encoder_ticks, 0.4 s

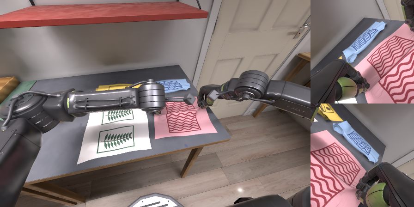R joints 80 83 -78 129 -116 62 -135, 428 -303 31, 5 1 -100, 99 14 5, 0, tips 17 43 122, 22 57 125, 4 56 125, -12 50 122, -28 52 109. L joints 86 6 -85 107 48 -92 85, 432 -99 32, 5 -2 -100, -97 22 -6, 0, tips 14 -49 124, 23 -51 126, 5 -49 126, -13 -47 121, -28 -49 109. Torso joints 275. Base. Head -12 45. Camera 101 -19 426, 69 -14 -71, -21 -98 0
2962,2988,1163,3518,726,2754,507,0,17,43,122,22,57,125,4,56,125,-12,50,122,-28,52,109,3029,2121,1081,3269,2589,998,3021,0,14,-49,124,23,-51,126,5,-49,126,-13,-47,121,-28,-49,109,275,0,0,2048,1913,2561

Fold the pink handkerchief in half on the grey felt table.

2976,2990,1179,3521,743,2769,501,0,19,66,111,20,41,118,5,47,121,-13,50,122,-28,52,109,3042,2121,1090,3280,2586,986,3023,0,15,-43,125,21,-51,126,4,-50,125,-13,-51,121,-28,-53,109,275,0,0,2048,1913,2561
